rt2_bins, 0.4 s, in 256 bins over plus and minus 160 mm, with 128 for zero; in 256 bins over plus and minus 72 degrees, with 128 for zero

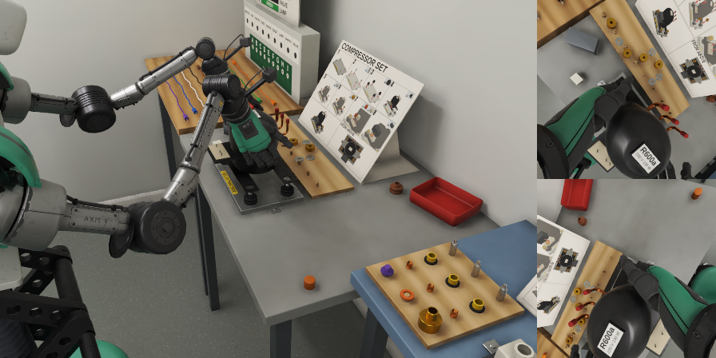R 660 5 954, 54 62 -57, 9 -71 -70, 0, tips 65 96 80, 24 81 104, 5 85 111, -13 80 106, -31 68 91. L 675 107 953, 11 -81 -57, -34 -57 75, 0, tips 64 -95 80, 23 -80 104, 5 -85 110, -13 -79 106, -31 -69 91. Base. Camera 171 -864 1485, 42 73 -55, 87 -50 -1

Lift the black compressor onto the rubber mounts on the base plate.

0 128 128 123 128 128 128 255 128 128 128 128 128 128 128 128 127 128 128 127 128 128 128 129 128 123 128 128 128 255 128 128 128 128 128 128 129 128 128 128 128 128 128 128 128 128 128 128
